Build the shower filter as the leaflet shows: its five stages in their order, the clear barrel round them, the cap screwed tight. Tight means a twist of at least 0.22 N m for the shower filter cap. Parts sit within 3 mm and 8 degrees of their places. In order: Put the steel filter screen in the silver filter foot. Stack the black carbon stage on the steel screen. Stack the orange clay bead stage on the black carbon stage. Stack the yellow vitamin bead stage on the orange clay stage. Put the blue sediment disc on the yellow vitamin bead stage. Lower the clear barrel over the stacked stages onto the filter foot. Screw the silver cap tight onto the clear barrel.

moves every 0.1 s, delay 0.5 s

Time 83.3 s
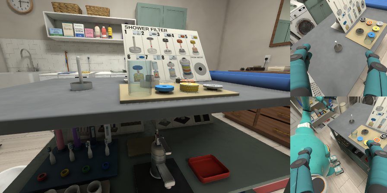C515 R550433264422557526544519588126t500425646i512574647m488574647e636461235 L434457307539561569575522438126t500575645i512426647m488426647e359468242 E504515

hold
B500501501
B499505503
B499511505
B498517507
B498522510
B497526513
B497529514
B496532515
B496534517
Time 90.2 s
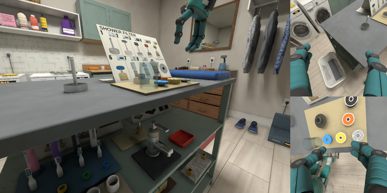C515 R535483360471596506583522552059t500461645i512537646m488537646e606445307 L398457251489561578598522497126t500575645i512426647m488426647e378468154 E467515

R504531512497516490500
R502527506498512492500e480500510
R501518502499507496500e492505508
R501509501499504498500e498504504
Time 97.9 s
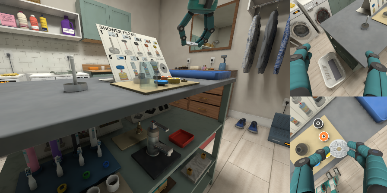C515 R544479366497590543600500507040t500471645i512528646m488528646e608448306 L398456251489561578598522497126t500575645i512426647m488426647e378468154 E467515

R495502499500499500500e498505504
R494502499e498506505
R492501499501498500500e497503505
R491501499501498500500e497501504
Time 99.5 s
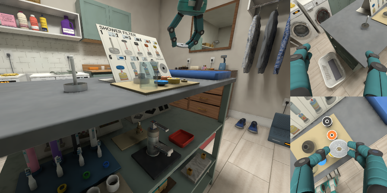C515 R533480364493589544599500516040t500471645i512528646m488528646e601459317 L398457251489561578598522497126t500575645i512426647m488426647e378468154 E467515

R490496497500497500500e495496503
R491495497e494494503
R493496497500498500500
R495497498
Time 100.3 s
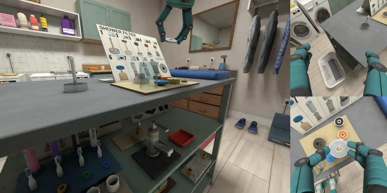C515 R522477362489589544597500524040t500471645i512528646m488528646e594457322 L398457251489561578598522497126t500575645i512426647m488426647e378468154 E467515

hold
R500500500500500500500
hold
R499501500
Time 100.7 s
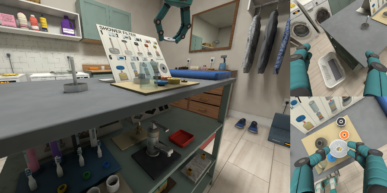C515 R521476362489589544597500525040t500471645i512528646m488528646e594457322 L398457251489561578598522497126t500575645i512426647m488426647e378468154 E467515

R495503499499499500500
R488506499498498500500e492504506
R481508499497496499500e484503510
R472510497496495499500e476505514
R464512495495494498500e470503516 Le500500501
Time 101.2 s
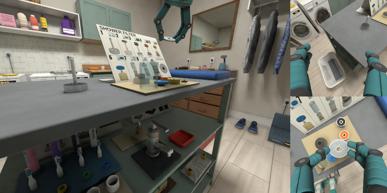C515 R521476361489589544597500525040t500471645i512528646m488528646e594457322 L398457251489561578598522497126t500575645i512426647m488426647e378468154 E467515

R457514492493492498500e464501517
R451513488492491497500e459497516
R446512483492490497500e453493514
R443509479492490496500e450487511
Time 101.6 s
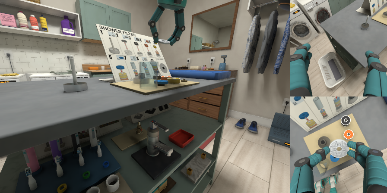C515 R513479361487591539595500530040t500471645i512528646m488528646e587458326 L398456251489561578598522497126t500575645i512426647m488426647e378468154 E467515

R442506475492490496500e446483506 Le500501500
R445503474492491495500e446480501 Le500501501
R449500474492492495500e448476495
R454499474492494496500e452477492
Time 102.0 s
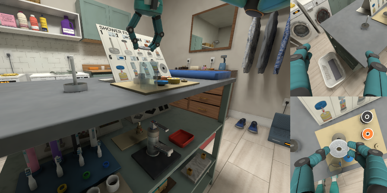C515 R493485356487595527591500542040t500471645i512528646m488528646e569457333 L398457251489561578598522497126t500575645i512426647m488426647e378468154 E467515

R461497477493495496500e459478489
R470497482494496496500e467481488
R479495487496497498500e476485490
R486495491497498499500e484491493
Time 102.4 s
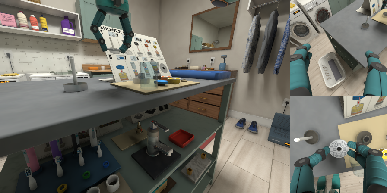C515 R469488345492599513584499554040t500471645i512528646m488528646e546449334 L398457251489561578598522497126t500575645i512426647m488426647e378468154 E467515

R492497496e491493495
Re496497498
R500500500
hold
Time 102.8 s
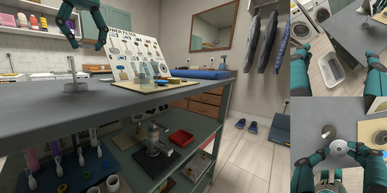C515 R456486336497600504581500559040t500471645i512528646m488528646e531440330 L398457251489561578598522497126t500575645i512426647m488426647e378468154 E467515

hold
R491504502500500499500
R483508505500500498500
R481511505500500497500
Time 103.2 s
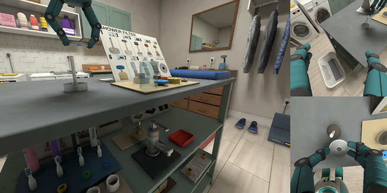C515 R453485335498600503580500559040t500471645i512528646m488528646e528439328 L398456251489561578598522497126t500575645i512426647m488426647e377468154 E467515

R484511505
R490510503
R496509501500500500500
R499508500
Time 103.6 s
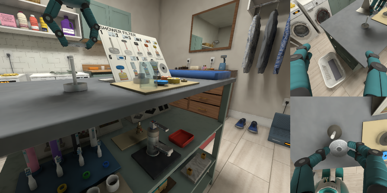C515 R450487336499600503580499559040t500471645i512528646m488528646e524440328 L398456251489561578598522497126t500575645i512426647m488426647e377468154 E467515

R500509500
R500516500
R500524500
R500530500
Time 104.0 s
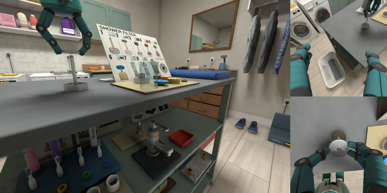C515 R445491338501600502580498559040t500471645i512528646m488528646e518442326 L398456251489561578598522497126t500575645i512426647m488426647e377468154 E467515

R500531501
R500528501e502509503
R500521500e500507502
R500511499
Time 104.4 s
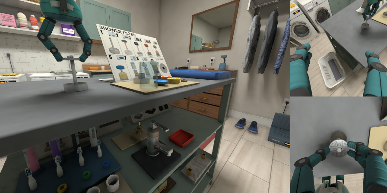C515 R445498338501600503580498559040t500471645i512528646m488528646e519446328 L398456251489561578598522497126t500575645i512426647m488426647e377468154 E467515

hold
hold
hold
Rt500506499i500495499m500495499
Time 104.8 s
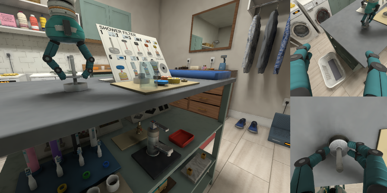C515 R446510338501600503580498559040t500471645i512528646m488528646e519450329 L398457251489561578598522497126t500575645i512426647m488426647e378468154 E467515

R500499501t500499500i500499500m500499500
Rt500499500i500502500m500502500
R500499500t500498500i500503500m500503500
R500498500t500497500i500504500m500504500
R500497500t500493500i500507500m500507500
R500492500
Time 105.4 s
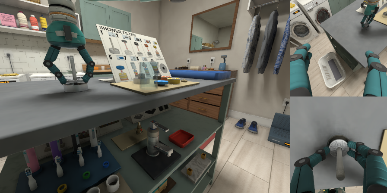C515 R446511338501600503580498559041t500470645i512528646m488528646e519451329 L398457251489561578598522497126t500575645i512426647m488426647e378468154 E467515

R500484500
R501473500
R501464500
R504457506
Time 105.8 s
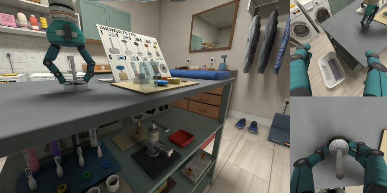C515 R445510338501600503580498559047t500467645i512532646m488532646e519451329 L398457251489561578598522497126t500575645i512426647m488426647e378468154 E467515

R509458514501501500500
R519474527503504502500e517486502
R527493537505507503500e528494508
R533504541506507503500e534501511
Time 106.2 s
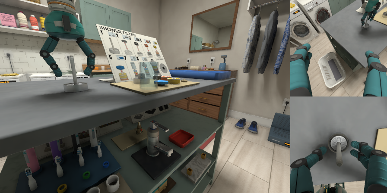C515 R446501338501600503580498560057t500462645i512537646m488537646e519446328 L398457251489561578598522497126t500575645i512426647m488426647e378468154 E467515

R535506539506506503500e536502510
R538507536506506503500
R539507534505506503500
R540506533505506503500
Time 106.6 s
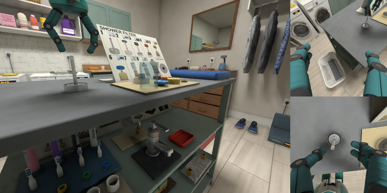C515 R451488346499600506583498556058t500462645i512537646m488537646e526441329 L398457251489561578598522497126t500575645i512426647m488426647e378468154 E467515

R542507532505506502500
R542506530504505502500e538502499
R544507529504505502500
R544506528505505502500
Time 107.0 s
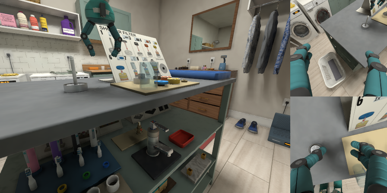C515 R467490362496599515588497548058t500462645i512537646m488537646e542443332 L398457251489561579598522497126t500575645i512426647m488426647e378469154 E467515

R544506528505505502500
R545507528504505503500
R544508527504505503500
R540514524505506502500e528504492
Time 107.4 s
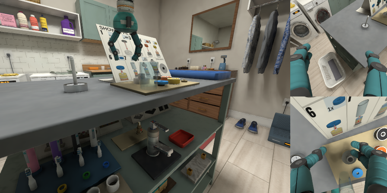C515 R485493376493597521591497540058t500462645i512537646m488537646e558444332 L398457251489561578598522497126t500575645i512426647m488426647e377468154 E467515

R533519520505506502500e523505493
R522520513504505502500e517506495
R511517506503504502500e510503497
R503510502502502501500e504502499
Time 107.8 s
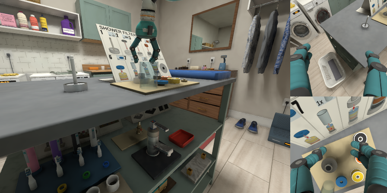C515 R504496388492596528594499533058t500462645i512537646m488537646e573447330 L398456251489561579598522497126t500575645i512426647m488426647e377468154 E467515

hold
hold
hold
R499508500
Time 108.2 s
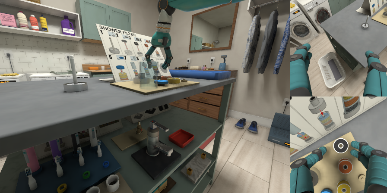C515 R516503395491593535597499526058t500462645i512537646m488537646e580449328 L398456251489561578598522497126t500575645i512426647m488426647e377468154 E467515

R499516500
R499519500
R500516501
R500509500
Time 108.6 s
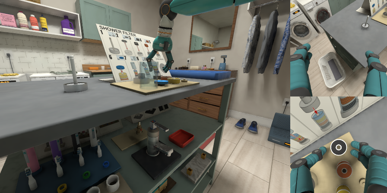C515 R517505395491593536597500525058t500462645i512537646m488537646e580449328 L398457251489561578598522497126t500575645i512426647m488426647e377468154 E467515

R501503500
hold
hold
R500500500t500504500i500496500m500496500
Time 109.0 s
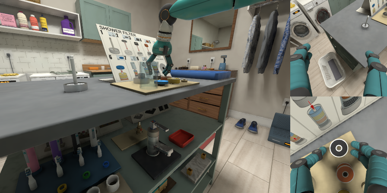C515 R516511395491593536597500525058t500462645i512537646m488537646e580451328 L398457251489561578598522497126t500575645i512426647m488426647e377468154 E467515

Rt500512500i500488500m500488500
Rt500512500
Rt500502500i500499500m500499500
Rt500505498i500497499m500497499
Rt500510497i500493498m500493498
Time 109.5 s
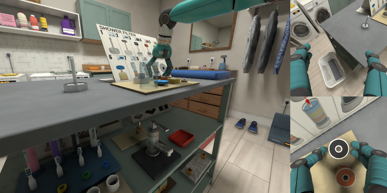C515 R517512395491593536597500525056t500463645i512536646m488536646e580452328 L398457251489561578598522497126t500575645i512426647m488426647e377468154 E467515

R500499500t500512497i500490498m500491498
R500491500m500491498
R499480500500499500500t500512497i500489498m500490498
R497468497500497500500
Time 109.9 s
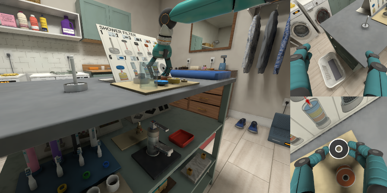C515 R517512395491593536597500525044t500469645i512530647m488530646e580452328 L398457251489561578598522497126t500575645i512426647m488426647e377468154 E467515

R493461493500495500500i500490498m500490498
R484462483500494500500
R475469473500493500500e494487499
R467480465500493500500e491488500
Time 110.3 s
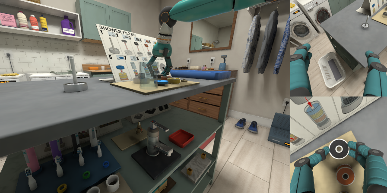C515 R517508395491593536597500525041t500471645i512529646m488529646e580451328 L398457251489561578598522497126t500575645i512426647m488426647e377468154 E467515

R463489462500493500500
R462496460499494499500
R461495460500494500500
R461496460500494500500
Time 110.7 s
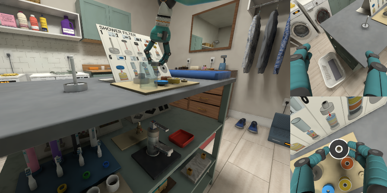C515 R510493389488593535594500533041t500471645i512529646m488529646e579446327 L398457251489561578598522497126t500575645i512426647m488426647e377468154 E467515

R461496460499494500500e477492504
R462496460499494500500
R461496460500494500500
R461496460500494500500
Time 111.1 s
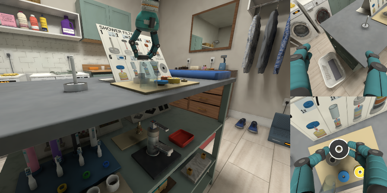C515 R494490372485593534591499542041t500471645i512529646m488529646e573443329 L398456251489561578598522497126t500575645i512426647m488426647e377468154 E467515

R462496460499494500500e466493501
R464496462499494501500e468492499
R466496465500495501500e467494498
R474497473500496500500e473494497
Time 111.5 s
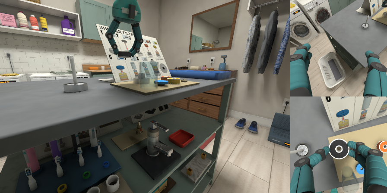C515 R477488355482593533587499550041t500471645i512529646m488529646e561441331 L398457251489561578598522497126t500575645i512426647m488426647e377468154 E467515

R483498482500497500500
R492499491
hold
hold
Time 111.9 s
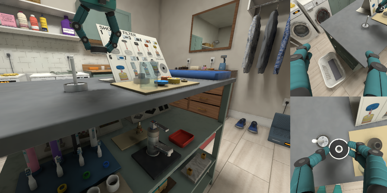C515 R461486339479593531582500557041t500471645i512529646m488529646e547438331 L398457251489561578598522497126t500575645i512426647m488426647e377468154 E467515

hold
R490500503499500499500
R480500506
R475501508499500499500
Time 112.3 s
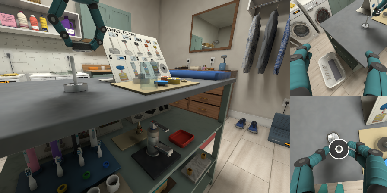C515 R456486334478593530581500559041t500471645i512529646m488529646e542437330 L398457251489561578598522497126t500575645i512426647m488426647e377468154 E467515

R478502507
R487505504
R495507502500500500500
R499509501
R500511500
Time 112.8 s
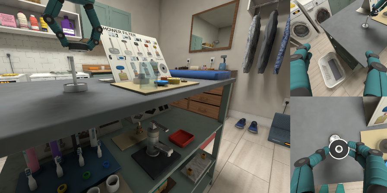C515 R451486335479593529581500559041t500471645i512529646m488529646e535438330 L398457251489561578598522497126t500575645i512426647m488426647e378468154 E467515

R500518500
R500527501
R501533500
R501535500e500513504
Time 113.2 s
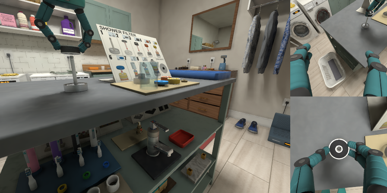C515 R446488337480594529581500559041t500471645i512529646m488529646e532439330 L398457251489561578598522497126t500575645i512426647m488426647e377468154 E467515

R500530500e499511503
R500523500e499508502
R500512500e498505501
hold
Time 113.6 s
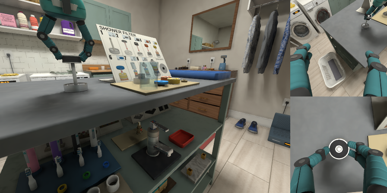C515 R446498337480594529581500559041t500471645i512529646m488529646e532444331 L398457251489561578598522497126t500575645i512426647m488426647e378468154 E467515

hold
R500500500
Rt500509498i500492499m500493499
Rt500503500i500497500m500498500
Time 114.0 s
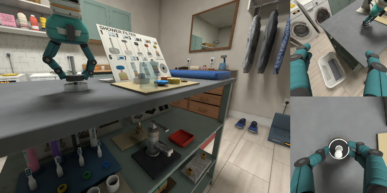C515 R446509337480594529581499559041t500471645i512529646m488529646e531448332 L398457251489561578598522497126t500575645i512426647m488426647e378468154 E467515

R500499500t500499500i500501500m500501500
Rt500498500i500502500m500502500
Rt500497500i500503500m500503500
R500499500t500496500i500504500m500504500
R500497500t500494500i500506500m500506500
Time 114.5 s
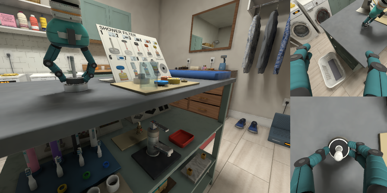C515 R446509337479594529581500559041t500471645i512529647m488529646e531448332 L398457251489561578598522497126t500575645i512426647m488426647e378468154 E467515

R500491500t500495500
R500484500i500504500
R500473500t500498500m500502500
R501464501
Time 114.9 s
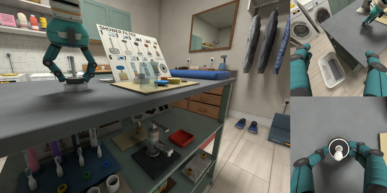C515 R446509337479594529581500559047t500468645i512531647m488531646e531448332 L398457251489561578598522497126t500575645i512426647m488426647e378468154 E467515

R506458504
R512458510e511479495
R523471520500503500500e522486499
R534487528500506500500
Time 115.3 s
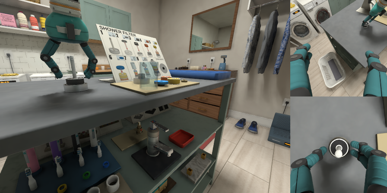C515 R446504337479594529581500559057t500462645i512537647m488536646e532445331 L398457251489561578598522497126t500575645i512426647m488426647e378468154 E467515

R540500532500507500500
R541506532500507500500
R542508530500506500500
R543508529501506500500e538504499
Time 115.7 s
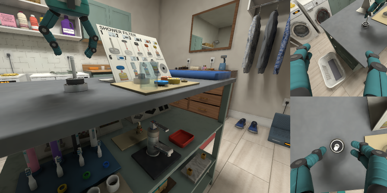C515 R449487340479593529581500559058t500462645i512537647m488537646e537438330 L398457251489561578598522497126t500575645i512426647m488426647e378468154 E467515

R543507527501506500500e537501496
R545507525500507500500
R546508524500507500500
R547509523500506499500
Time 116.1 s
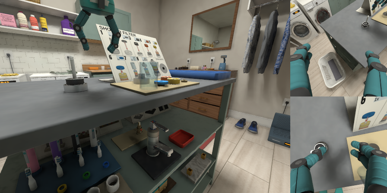C515 R467487353482594531586500550058t500462645i512537647m488537646e553441332 L398457251489561578598522497126t500575645i512426647m488426647e378469154 E467515

R547508522500506500500
R547507520500507500500
R548508518500507500500
R547510516501506500500
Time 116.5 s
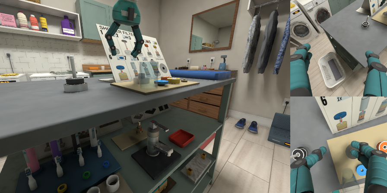C515 R486490365485593533591500542058t500462645i512537647m488537646e569443330 L398457251489561579598522497126t500575645i512426647m488426647e377468154 E467515

R543516513501506500500
R535522511500506500500
R520523507500505500500
R508519503500504500500
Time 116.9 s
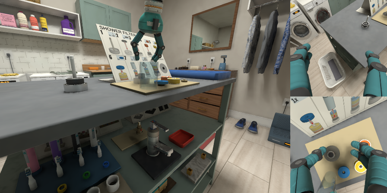C515 R506493374488593534594500533058t500462645i512537647m488537646e584445325 L398457251489561579598522497126t500575645i512426647m488426647e377468154 E467515

R502511500
hold
hold
hold
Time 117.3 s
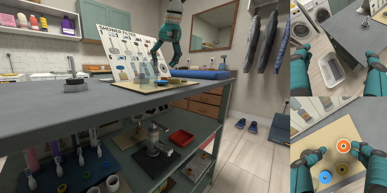C515 R523501379491593535597500525058t500462645i512537647m488537646e593448320 L398457251489561579598522497126t500575645i512426647m488426647e377468154 E467515

R500507501
R499515501e498499501
R499519500
R499515500
